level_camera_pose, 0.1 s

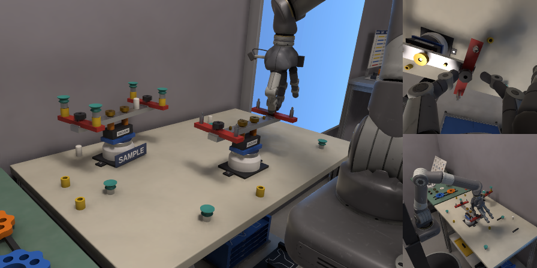R 243 254 1000, 1 100 0, 47 0 88, 44, tips 0 -35 176, 30 124 157, 0 33 178, -30 125 157. Base. Camera 428, 2 34 94, 100 -6 0
R561564500501600500547500588044t500500500i500500500m500500500r500500500 B500500500

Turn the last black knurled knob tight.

R560564502501600500547500588044
